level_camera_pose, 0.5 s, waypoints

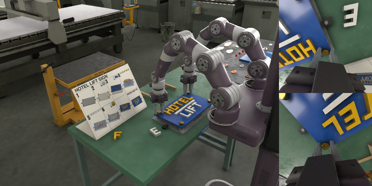R 284 814 1433, 0 100 0, -92 0 -39, 30. L 79 811 1214, 1 100 -1, -98 1 -21, 29. Base. Camera 871, -2 49 87, 100 4 0
R571703608500600500408500461030 L520703553501600499402501479029 B500500500

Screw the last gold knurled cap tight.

R571703608500600500408501461000 L520703554500600500402500479000
